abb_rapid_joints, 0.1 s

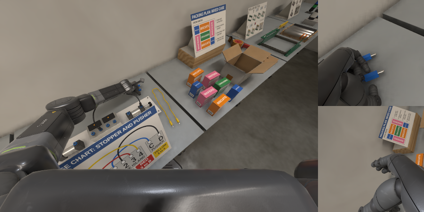R joints 91 64 -27 133 78 -82 145, 366 -184 643, 52 85 -7, 82 -51 -27, 96, tips 15 -12 123, 21 106 124, 4 106 125, -13 107 122, -28 104 102. L joints 60 26 -85 61 36 -38 81, 633 155 -4, 10 -30 -95, -96 -29 0, 15, tips 17 -26 106, 17 -68 107, 6 -43 74, -10 -41 66, -21 -39 59. Torso joints 341. Base. Head 0 56. Camera 68 -1 640, 55 0 -84, 0 -100 0
T_ROB_R: MoveAbsJ [91.3,64.0,-27.3,132.8,77.8,-82.1,145.1], vmax, fine, tool0;
T_ROB_R: g_MoveTo 96.0;
T_ROB_R: Set_thumb [14.9,-12.0,123.1];
T_ROB_R: Set_index [21.1,105.6,124.2];
T_ROB_R: Set_middle [3.9,106.3,125.3];
T_ROB_R: Set_ring [-12.5,106.7,121.6];
T_ROB_R: Set_little [-28.2,104.4,102.2];
T_ROB_L: MoveAbsJ [59.9,26.3,-84.7,60.9,35.5,-38.2,81.4], vmax, fine, tool0;
T_ROB_L: g_MoveTo 15.3;
T_ROB_L: Set_thumb [17.0,-25.6,105.8];
T_ROB_L: Set_index [17.1,-68.3,107.5];
T_ROB_L: Set_middle [5.9,-43.4,74.1];
T_ROB_L: Set_ring [-10.0,-40.5,65.7];
T_ROB_L: Set_little [-21.4,-38.6,59.1];
Set_torso [341.4];
Set_base [0.0,0.0,0.0];
Set_head [-0.1,55.9];

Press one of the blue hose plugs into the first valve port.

T_ROB_L: MoveAbsJ [59.7,26.2,-84.7,60.6,35.3,-38.0,81.5], vmax, fine, tool0;
T_ROB_L: g_MoveTo 16.0;
T_ROB_L: Set_thumb [16.9,-24.8,106.1];
T_ROB_L: Set_index [17.0,-68.2,107.5];
T_ROB_L: Set_middle [5.9,-43.5,74.3];
T_ROB_L: Set_ring [-10.0,-40.6,65.9];
T_ROB_L: Set_little [-20.7,-38.7,58.8];
Set_base [-0.2,-0.1,0.0];
Set_head [-0.1,55.8];
